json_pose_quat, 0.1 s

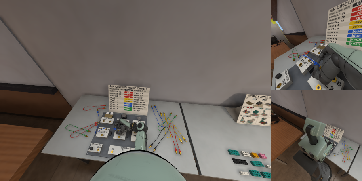R 454 202 71, -35 72 -60, 90 44 0, 0, tips 23 42 129, 24 69 131, 8 54 75, -14 52 67. Base. Head 3 44. Camera 112 5 889, 72 4 -70, 5 -100 0
{"arm": {"position": [0.454, 0.202, 0.071], "rotation": [0.381, -0.475, -0.757, -0.237], "gripper": 0.000, "thumb": [0.023, 0.042, 0.129], "index": [0.024, 0.069, 0.131], "middle": [0.008, 0.054, 0.075], "ring": [-0.014, 0.052, 0.067]}, "base": [0.000, 0.000, 0.000], "head": [0.053, 0.769]}

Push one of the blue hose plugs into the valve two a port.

{"arm": {"position": [0.454, 0.202, 0.065], "rotation": [0.381, -0.475, -0.757, -0.238], "thumb": [0.024, 0.052, 0.124], "index": [0.026, 0.060, 0.126], "middle": [0.008, 0.054, 0.076]}}
